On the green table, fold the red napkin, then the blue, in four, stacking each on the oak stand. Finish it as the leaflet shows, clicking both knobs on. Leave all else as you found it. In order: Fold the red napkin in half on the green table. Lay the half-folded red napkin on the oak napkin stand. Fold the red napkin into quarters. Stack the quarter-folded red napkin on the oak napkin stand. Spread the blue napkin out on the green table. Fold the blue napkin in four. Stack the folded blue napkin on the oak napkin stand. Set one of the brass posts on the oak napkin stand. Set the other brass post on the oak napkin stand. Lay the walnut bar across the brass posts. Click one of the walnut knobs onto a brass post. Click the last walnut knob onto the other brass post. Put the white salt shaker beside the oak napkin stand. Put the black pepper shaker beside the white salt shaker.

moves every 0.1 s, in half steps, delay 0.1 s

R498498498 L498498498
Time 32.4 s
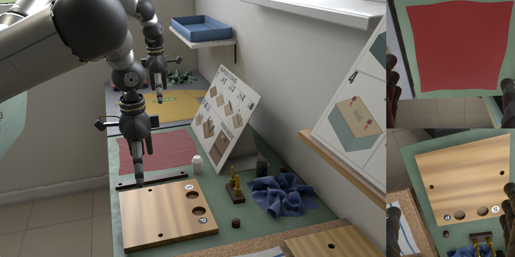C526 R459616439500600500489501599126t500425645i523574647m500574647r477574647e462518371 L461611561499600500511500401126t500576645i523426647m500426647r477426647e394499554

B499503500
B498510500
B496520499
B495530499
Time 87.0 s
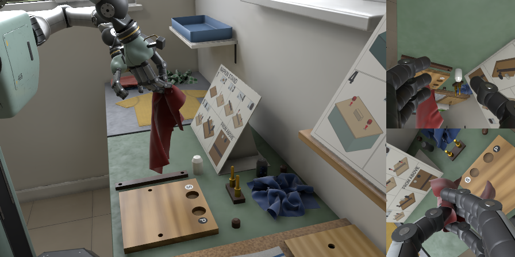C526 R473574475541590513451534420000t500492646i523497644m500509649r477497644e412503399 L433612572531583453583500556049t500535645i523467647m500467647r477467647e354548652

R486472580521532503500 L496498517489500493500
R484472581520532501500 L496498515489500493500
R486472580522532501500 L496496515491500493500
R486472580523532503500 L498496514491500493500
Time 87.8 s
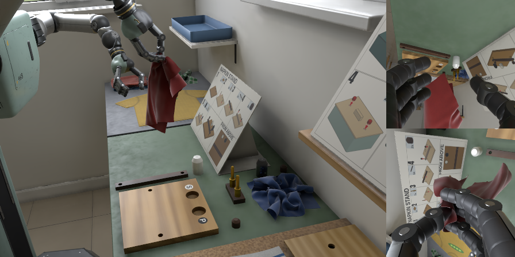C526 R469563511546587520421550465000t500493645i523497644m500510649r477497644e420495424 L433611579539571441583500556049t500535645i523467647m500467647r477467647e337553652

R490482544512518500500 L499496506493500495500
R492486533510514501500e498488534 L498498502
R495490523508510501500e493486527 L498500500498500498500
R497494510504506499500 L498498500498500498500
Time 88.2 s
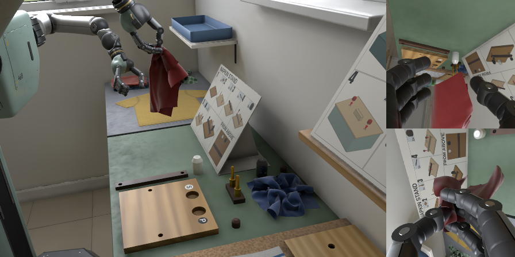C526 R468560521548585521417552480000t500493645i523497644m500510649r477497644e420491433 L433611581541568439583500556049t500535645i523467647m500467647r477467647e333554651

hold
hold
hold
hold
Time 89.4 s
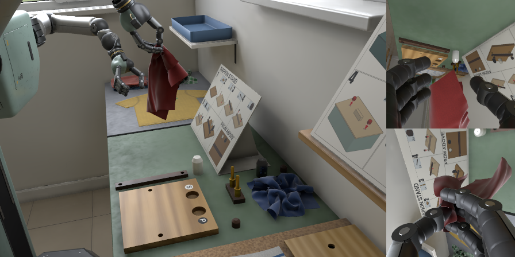C526 R468559521548585521416552482000t500493645i523497644m500510649r477497644e419490434 L433611580541567438583500556049t500535645i523467647m500467647r477467647e333554651

hold
hold
hold
R498498498
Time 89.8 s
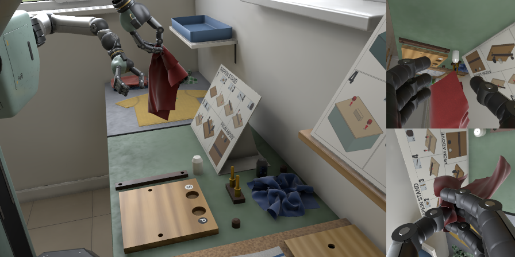C526 R468559521548585521416552482000t500493645i523497644m500510649r477497644e419490434 L433611580541567438583500556049t500535645i523467647m500467647r477467647e333554651

hold
hold
hold
hold
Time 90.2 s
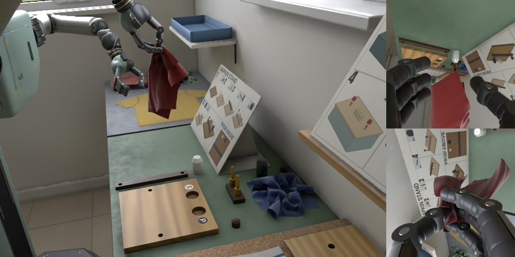C526 R468559521548585521416552482000t500493645i523497644m500510649r477497644e419490434 L433611580541567438583500556049t500535645i523467647m500467647r477467647e333554651

hold
hold
hold
hold
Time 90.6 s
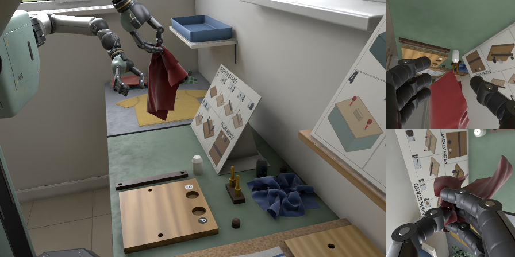C526 R468559521548585521416552482000t500493645i523497644m500510649r477497644e419490434 L433611580541567438583500556049t500535645i523467647m500467647r477467647e333554651

hold
hold
hold
hold
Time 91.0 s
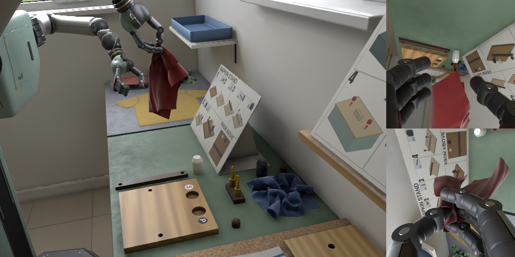C526 R468559521548585521416552482000t500493645i523497644m500510649r477497644e419490434 L433611580541567438583500556049t500535645i523467647m500467647r477467647e333554651

hold
hold
hold
hold
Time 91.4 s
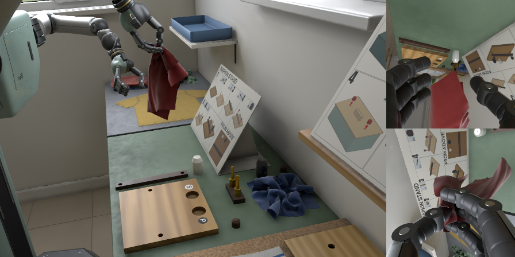C526 R468559521548585521416552482000t500493645i523497644m500510649r477497644e419490434 L433611580541567438583500556049t500535645i523467647m500467647r477467647e333554651

hold
hold
hold
hold
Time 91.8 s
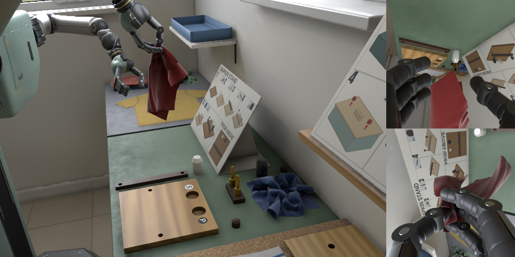C526 R468559521548585521416552482000t500493645i523497644m500510649r477497644e419490434 L433611580541567438583500556049t500535645i523467647m500467647r477467647e333554651

hold
hold
hold
hold
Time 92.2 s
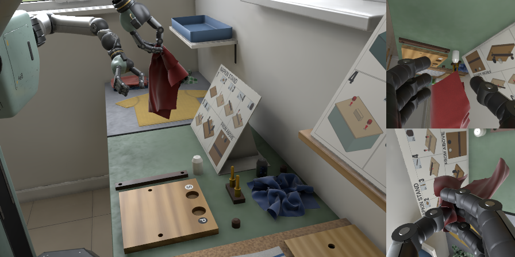C526 R468559521548585521416552482000t500493645i523497644m500510649r477497644e419490434 L433611580541567438583500556049t500535645i523467647m500467647r477467647e333554651

hold
hold
hold
hold
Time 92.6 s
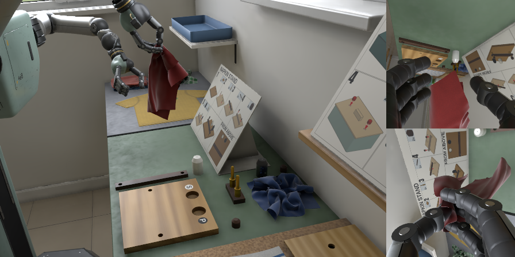C526 R468559521548585521416552482000t500493645i523497644m500510649r477497644e419490434 L433611580541567438583500556049t500535645i523467647m500467647r477467647e333554651

hold
hold
R498498498500502500500 Lm500499500
R498502498502510502500 L499500492500498500500t500504500i500497500m500496500r500497500
R498504498504518503500 L502502488498496498500t500506500i500494500m500494500r500494500
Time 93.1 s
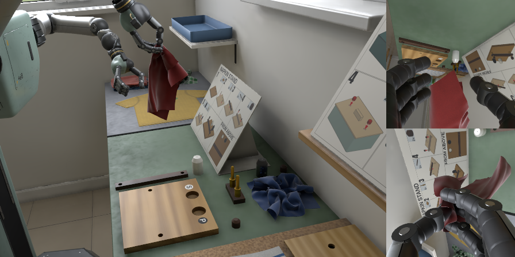C526 R468559521548585521416552482000t500493645i523497644m500510649r477497644e419490434 L433611580541567438583500556049t500535645i523467647m500467647r477467647e333554651

R498508500504526503500e494488529 L504504483498496498500i500495500
R498510500504534503500e485480540 L505506479497494496500
R498512502507540505500e484482548 L507508475497492496500m500498500
R498514502507546507500e485482552 L509510473496492497500
